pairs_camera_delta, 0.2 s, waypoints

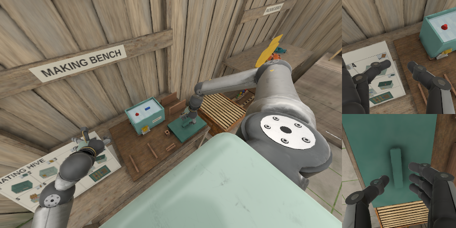R 129 46 858, -8 53 84, -60 -70 39, 36, tips 0 -27 145, 23 26 147, 0 26 147, -23 26 147. L -357 125 568, -30 -15 94, 95 -12 28, 30, tips 0 25 145, 23 -101 130, 0 -23 146, -23 -101 131. Base. Head -36 52. Camera 808, 0 -61 -79

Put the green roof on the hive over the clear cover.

R: position x=+0 y=+0 z=+0 rotation rx=+0.0 ry=+0.0 rz=+0.0 grip=+1 thumb thumb_x=+0 thumb_y=+0 thumb_z=+0 index index_x=+0 index_y=+0 index_z=+0 middle middle_x=+0 middle_y=+0 middle_z=+0 ring ring_x=+0 ring_y=+0 ring_z=+0 | L: position x=-18 y=+41 z=-1 rotation rx=-0.1 ry=-1.7 rz=-0.6 grip=+1 thumb thumb_x=+0 thumb_y=+0 thumb_z=+0 index index_x=+0 index_y=-2 index_z=-2 middle middle_x=+0 middle_y=+0 middle_z=+0 ring ring_x=+0 ring_y=-2 ring_z=-2 | base forward=+0 left=+0 turn_left=+0.0
